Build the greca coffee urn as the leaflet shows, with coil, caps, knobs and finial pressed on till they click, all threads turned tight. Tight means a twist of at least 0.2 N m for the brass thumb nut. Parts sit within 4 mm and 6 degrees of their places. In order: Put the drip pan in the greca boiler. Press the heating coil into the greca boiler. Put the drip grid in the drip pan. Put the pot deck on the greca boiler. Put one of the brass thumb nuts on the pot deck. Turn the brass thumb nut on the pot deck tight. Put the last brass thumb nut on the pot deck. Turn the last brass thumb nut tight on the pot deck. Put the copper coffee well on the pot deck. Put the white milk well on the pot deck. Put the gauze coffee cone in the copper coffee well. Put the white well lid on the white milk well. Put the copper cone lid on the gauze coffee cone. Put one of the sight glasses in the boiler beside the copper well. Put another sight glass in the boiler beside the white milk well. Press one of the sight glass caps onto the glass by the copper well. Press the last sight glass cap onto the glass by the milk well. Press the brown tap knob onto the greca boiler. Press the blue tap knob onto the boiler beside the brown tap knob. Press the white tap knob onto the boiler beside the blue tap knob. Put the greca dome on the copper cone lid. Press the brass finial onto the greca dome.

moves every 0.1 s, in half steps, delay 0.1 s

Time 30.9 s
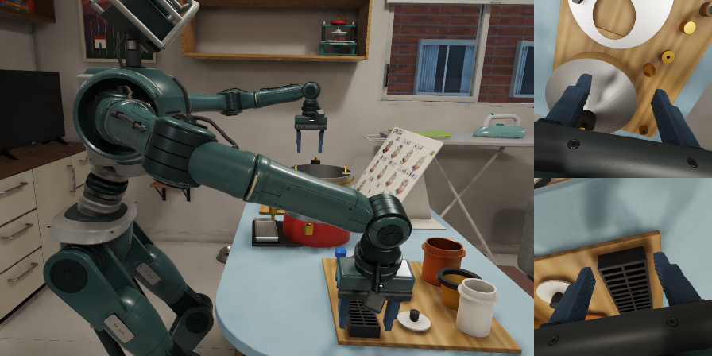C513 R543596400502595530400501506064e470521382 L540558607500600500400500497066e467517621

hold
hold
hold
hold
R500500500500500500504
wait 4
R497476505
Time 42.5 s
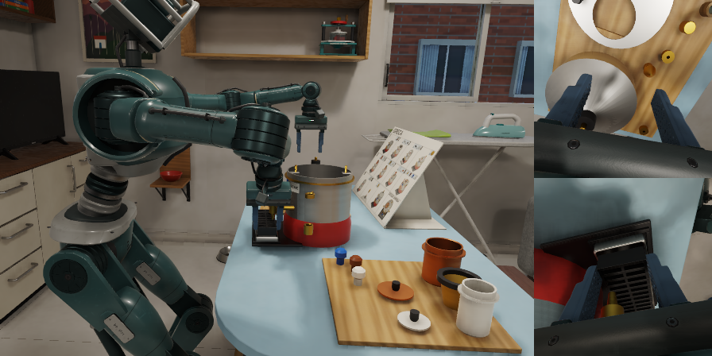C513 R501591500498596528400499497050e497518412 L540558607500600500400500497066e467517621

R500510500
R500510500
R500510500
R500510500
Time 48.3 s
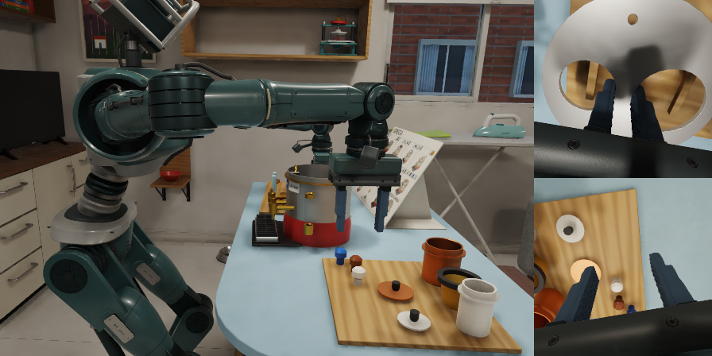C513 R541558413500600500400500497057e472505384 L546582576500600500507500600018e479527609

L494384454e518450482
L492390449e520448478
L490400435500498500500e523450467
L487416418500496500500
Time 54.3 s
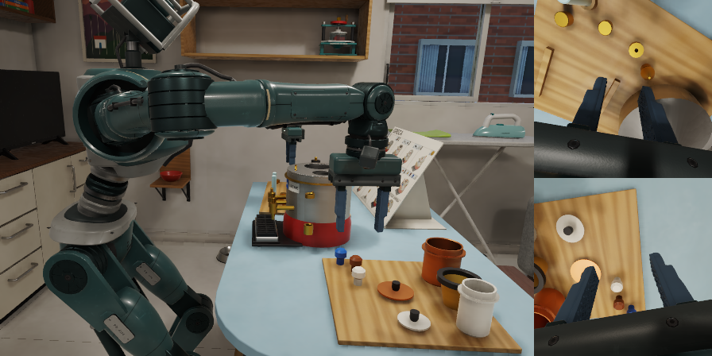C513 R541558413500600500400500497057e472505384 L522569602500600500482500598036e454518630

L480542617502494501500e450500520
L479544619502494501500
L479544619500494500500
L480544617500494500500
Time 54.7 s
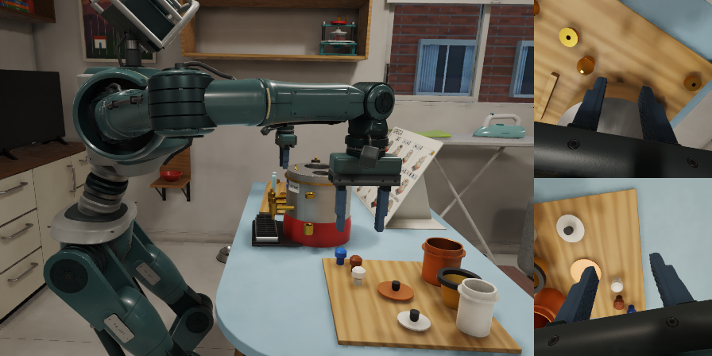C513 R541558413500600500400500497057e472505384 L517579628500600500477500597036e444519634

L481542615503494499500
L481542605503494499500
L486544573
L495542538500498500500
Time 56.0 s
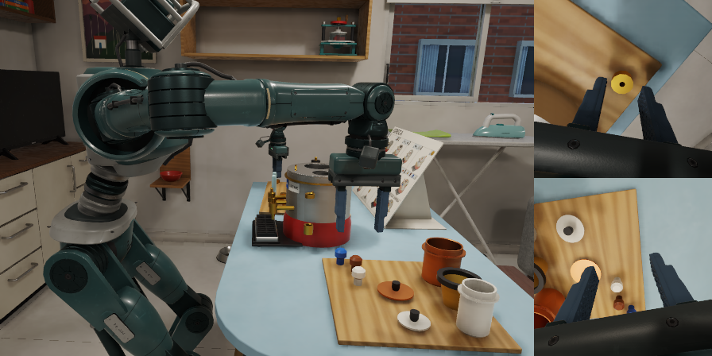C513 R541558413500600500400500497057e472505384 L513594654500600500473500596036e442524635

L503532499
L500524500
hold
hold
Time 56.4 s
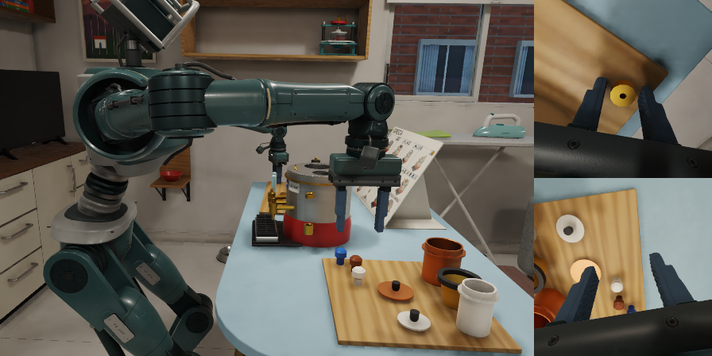C513 R541558413500600500400500497057e472505384 L513600654500600500473500596036e443526634

L500500500500500500484
hold
hold
hold
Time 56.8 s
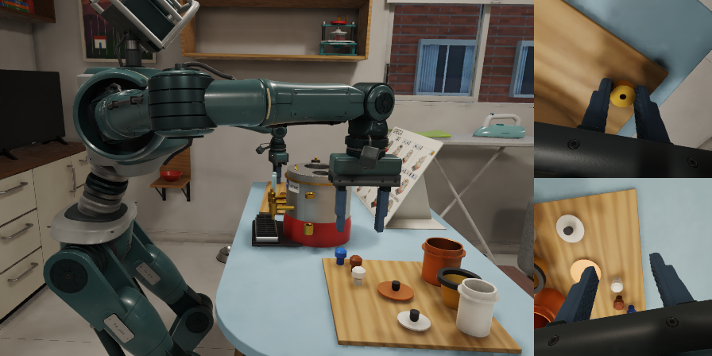C513 R541558413500600500400500497057e472505384 L513600654500600500473500596025e443526634

hold
L500500500500500500494
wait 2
L504472493
L506444479500498500500e492474507
L517434444500486500500
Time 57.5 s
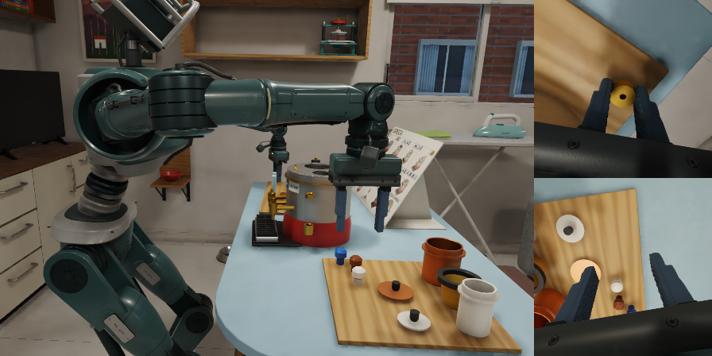C513 R541558413500600500400500497057e472505384 L514596653500600500472500596025e443526634

L527438410500470500500
L534446392500462500500
L535452385500460500500
L534454383498458499500
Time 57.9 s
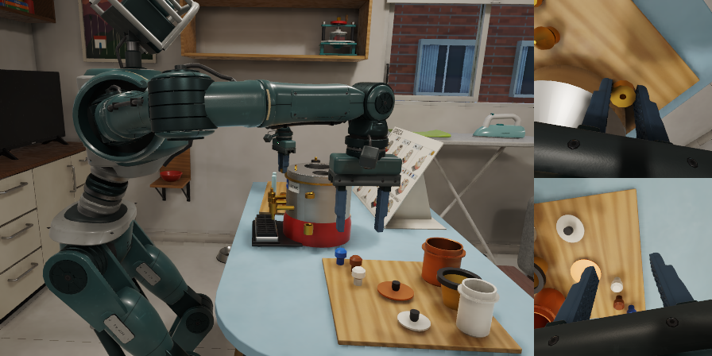C513 R541558413500600500400500497057e472505384 L519583634500600501452500588025e443521634

L534454383497458501500
L534456383497458501500e554490476
L534456383500458500500e559484471
L534456383500458500500
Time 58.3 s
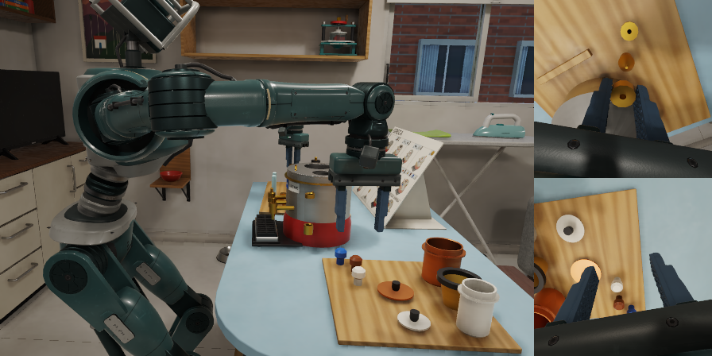C513 R541558413500600500400500497057e472505384 L526573608500600500427500569025e453520630

L533456385498458499500
L534454383498458499500
L534454383499458502500
L535454384499458502500e569478434
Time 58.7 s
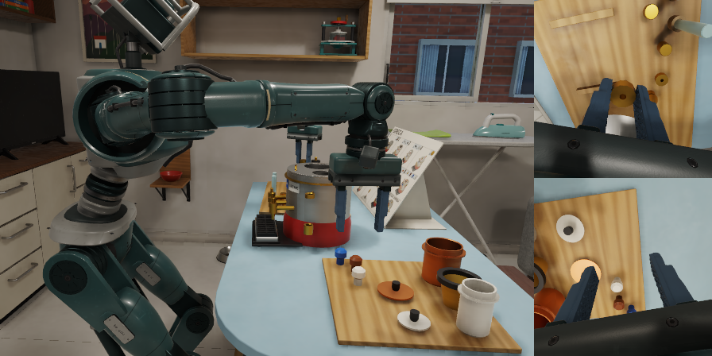C513 R541558413500600500400500497057e472506384 L534564583500600501410500543025e467517622

L534456383500456500500e568476426
L533456385501456498500e561476423
L533456385500458500500e555476416
L534454383498458499500e554474404
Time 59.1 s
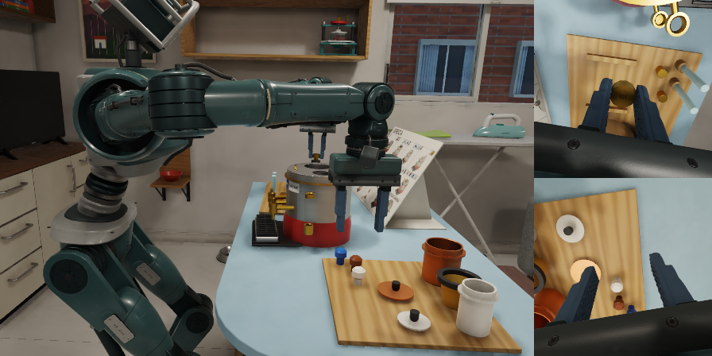C513 R541558413500600500400500497057e472505384 L541554558500600501401500512025e482513606

L533456385500460500500e544472399
L533456385500460500500e536470391
L533458385500458500500e528466380
L533466385500460500500
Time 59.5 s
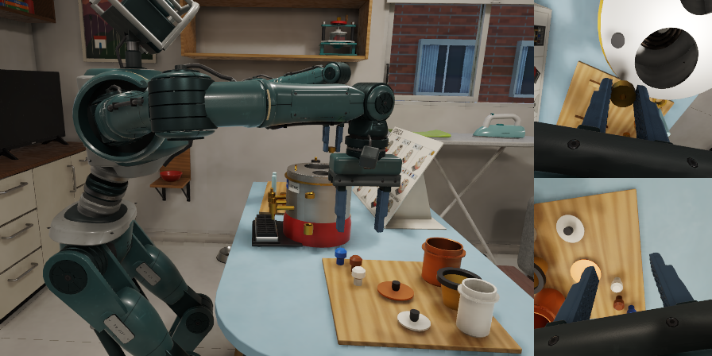C513 R541558413500600500400500497057e472505384 L548544532499600501402499481025e492506583

L531482393501464498500
L521512426501476498500
L512538463
L506532492
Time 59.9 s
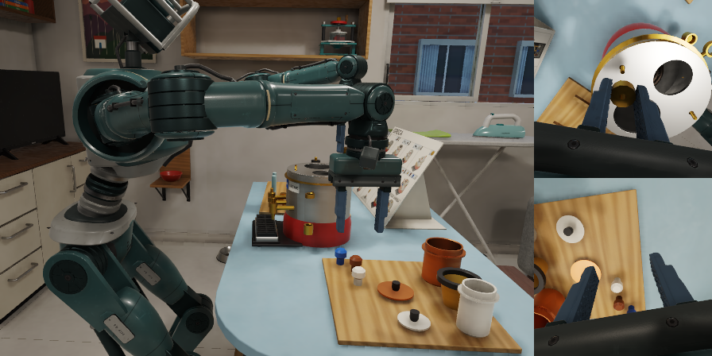C513 R541559413500600500400500497057e472505384 L554543513499600501408500460025e495502557

L503512499
hold
hold
L500514500
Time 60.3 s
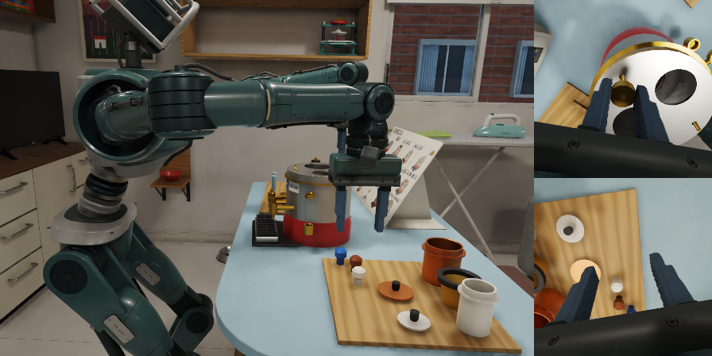C513 R541558413500600500400500497057e472505384 L554546512500600501408500460025e495505556

L500524500498500499500
L499524502
L501516503
L500516500
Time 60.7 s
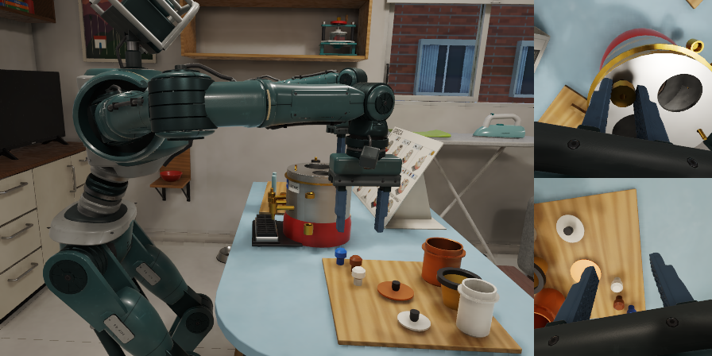C513 R541558413500600500400500497057e472505384 L554550513500600500408500460025e495507557

L501518498
L500510500
hold
hold
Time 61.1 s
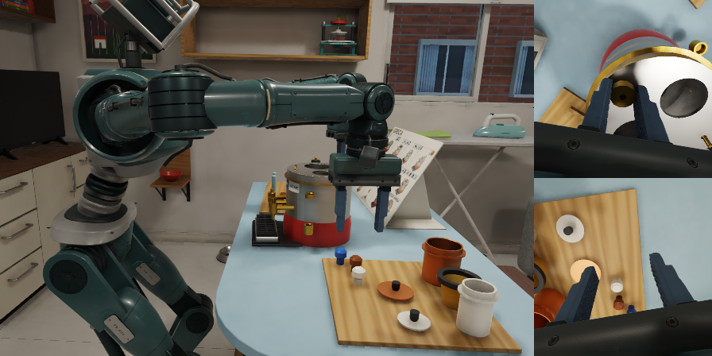C513 R541558413500600500400500497057e472505384 L554552513500600500408500460025e496509558

L500502500
L500502500500506500500
L500502500500532500500
L500502500500562500500
L500502500500586500500e500498500
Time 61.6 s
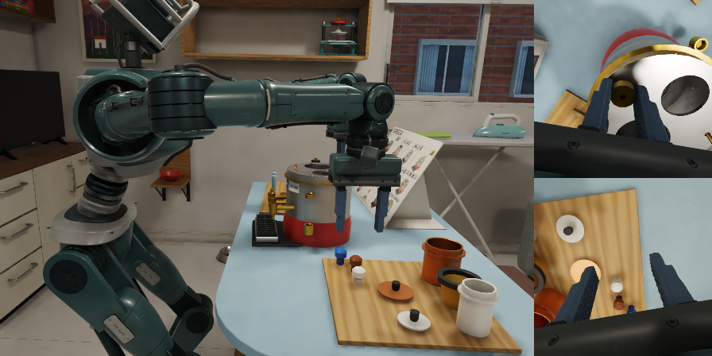C513 R541558413500600500400500497057e472505384 L554552513500600500405500470025e496509558

L500502500500598500500
L500502500500602500500
L500502500500602500500
L500502500498604499500e500496504
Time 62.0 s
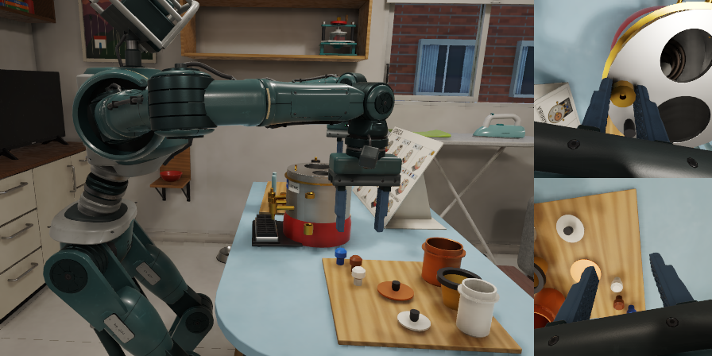C513 R541558413500600500400500497057e472505384 L554553513500600501407499537025e496509558

L500502500498604499500
L500502500500604500500
L500502500500604500500
L500502500498604499500
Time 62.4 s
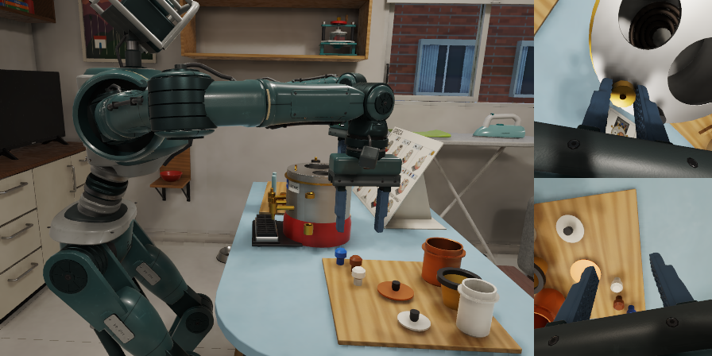C513 R541558413500600500400500497057e472505384 L554553513500600501460499592025e496508558

L500502500498602499500
L501502498500602500500e499496497
L501502498500604500500
L501502498498604499500
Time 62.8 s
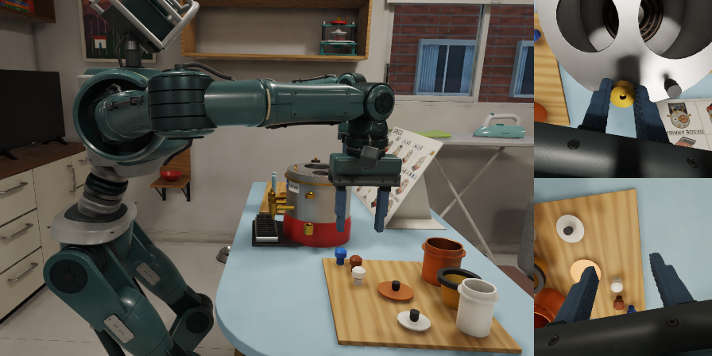C513 R541558413500600500400500497057e472505384 L554553513500600501535499594025e496508558

L501502498498602499500
L501502498500604500500
L501502498500604500500e497494501
L501500498498604499500
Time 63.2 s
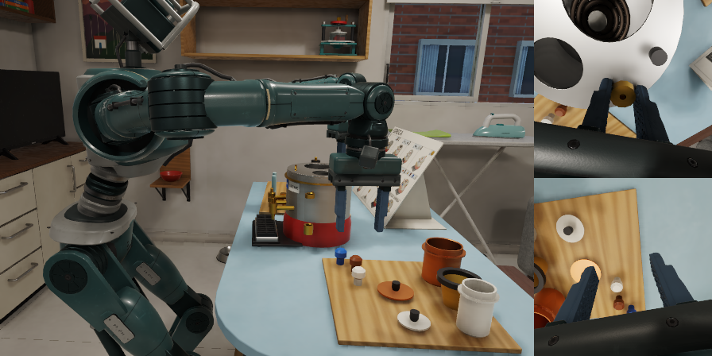C513 R541558413500600500400500497057e472505384 L554553513500600501591500542025e496509558

L501500498500604500500
L499500497500604500500
L499500497498602499500
L499500497498604499500
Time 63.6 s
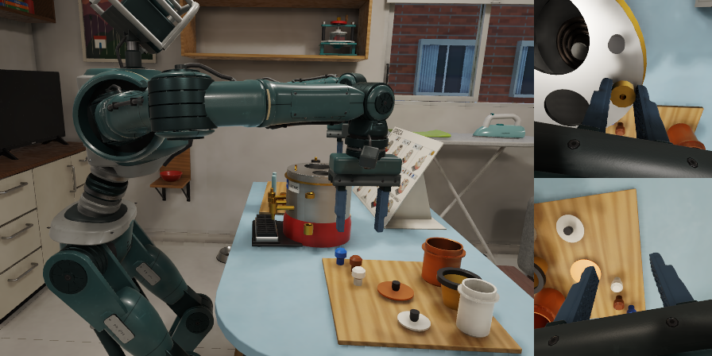C513 R541558413500600500400500497057e472505384 L554553513500600501594500467025e496508558

L499500497500604500500e496496503
L499500497500604500500
L499500497500602500500
L498500499498602499500
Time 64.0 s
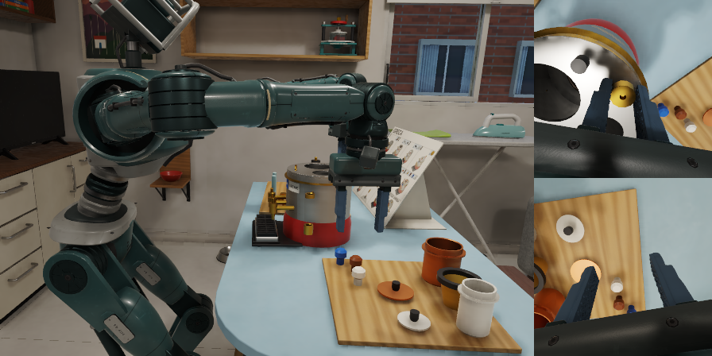C513 R541558413500600500400500497057e472505384 L554553513500600501544501410025e496508558

L498500499498604499500
L498500499500594500500e499496502
L498500499500578500500
L498500499500546500500
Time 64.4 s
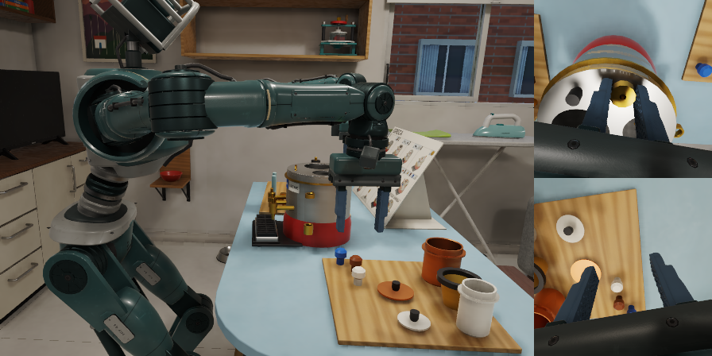C513 R541558413500600500400500497057e472505384 L554553513501600501472501404025e496508558

L498500499500516500500
hold
hold
L498500499500466500510
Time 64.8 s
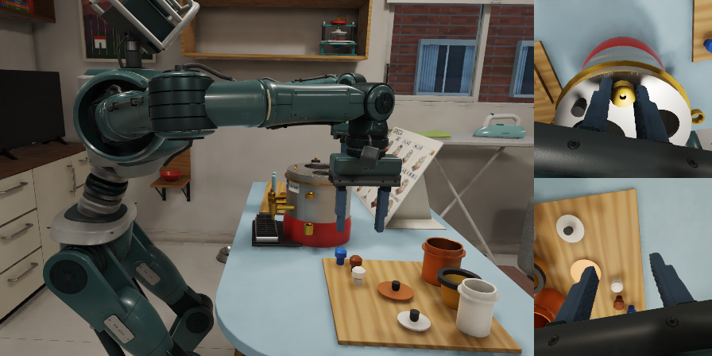C513 R541558413500600500400500497057e472505384 L554553513501600501453501412025e496508558

L498500499500432500500
L500500500500408500500
L501500503500396500500e503496499
L500500500500390500500
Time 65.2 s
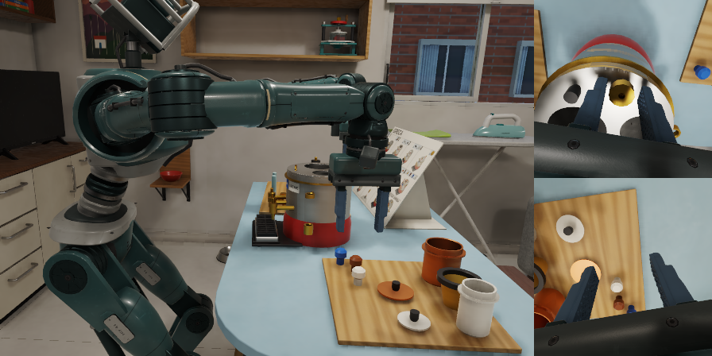C513 R541558413500600500400500497057e472505384 L554553512501600501493501400035e496509558

L500500500500388500500
L500500500499388502500
L500500500499388502500e498494499
L500500500500388500500
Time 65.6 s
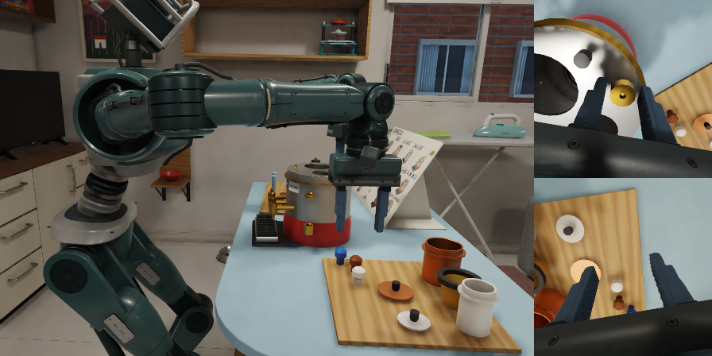C513 R541558413500600500400500497057e472505384 L554553513501600501561500421035e496509558

L502498501502388501500
L500500500500390500500
L500502500500390500500
L499500502500388500500e501496503
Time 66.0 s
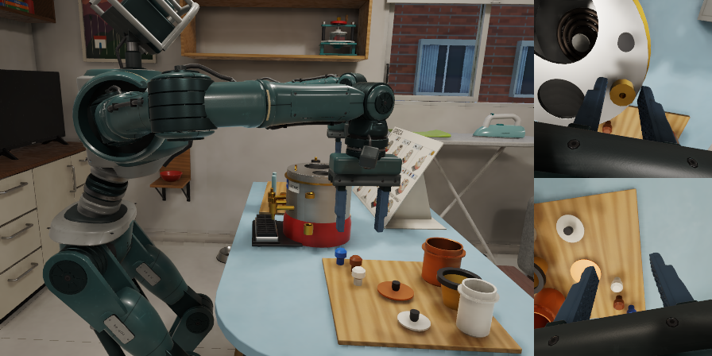C513 R541558413500600500400500497057e472506384 L554553512500600501600500502035e496509558

L500500500500388500500
L500500500500390500500
L500500500499388502500
L500500500499388502500
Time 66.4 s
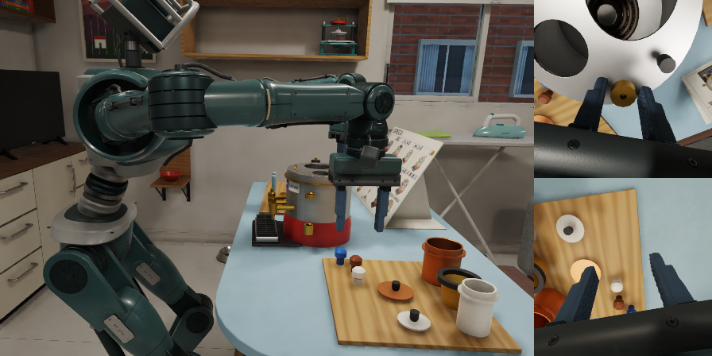C513 R541558413500600500400500497057e472505384 L554553513501600501566499576035e496509558

L500500500500388500500e499496502
L500500500500388500500
L500498500500388500500
L500500500500388500500
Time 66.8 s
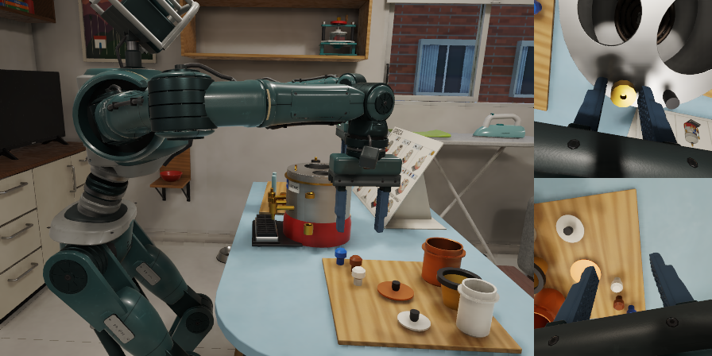C513 R541558413500600500400500497057e472505384 L554553513500600501488499599035e496508558

L500500500500390500500e499496502
L500500500500390500500
L500500500500388500500
L500502500499388502500
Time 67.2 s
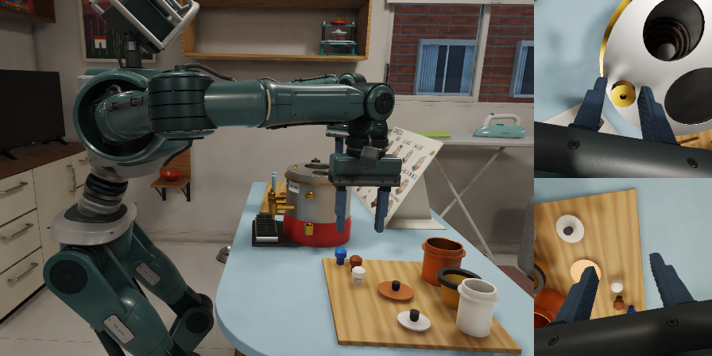C513 R541558413500600500400500497057e472505384 L554553513500600501418500558035e496508558

L500500500499392502500e501498498
L500500500500402500500
L500500500500426500485
L500500500500486500500
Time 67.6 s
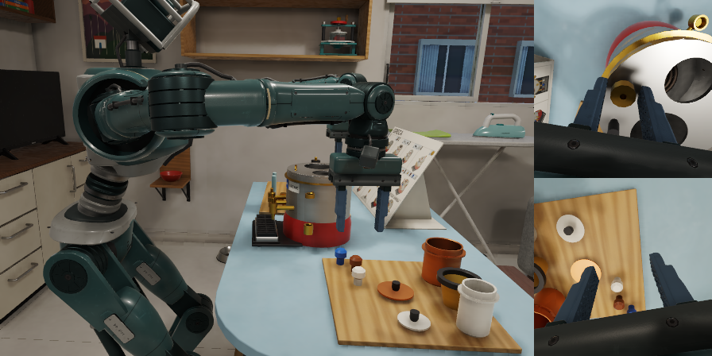C513 R541558413500600500400500497057e472505384 L554553513500600500402500482035e496508558

L500500500500546500500
L500500500500586500500
L500500500500604500500e497494501
L500500500500612500500
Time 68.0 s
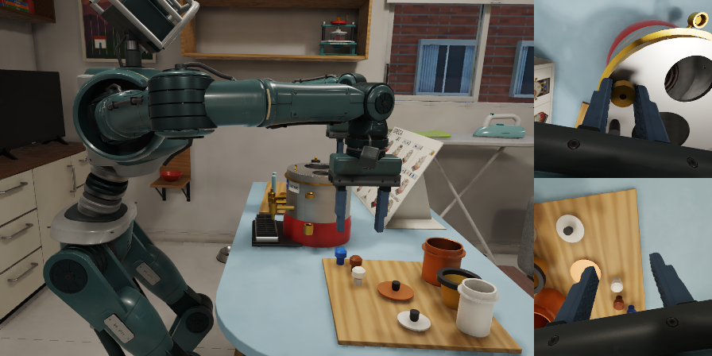C513 R541558413500600500400500497057e472505384 L554553513500600500400500503025e496509558

L500500500500612500500
L500500500498612499500
L500500500498612499500
L500500500500612500500e496496503
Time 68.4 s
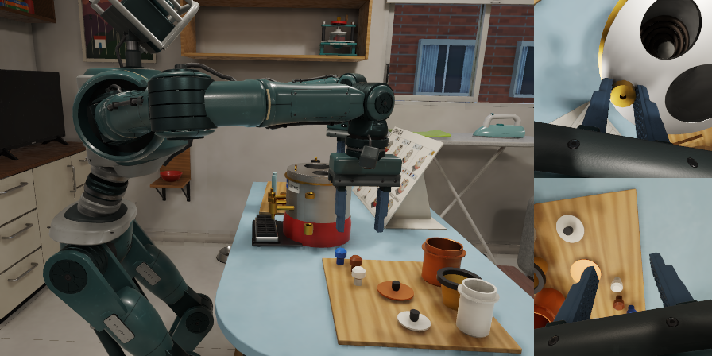C513 R541558413500600500400500497057e472505384 L554553513500600501435499576025e496509558

L500500500500612500500
L500500500498610499500
L500500500498612499500
L500500500500612500500
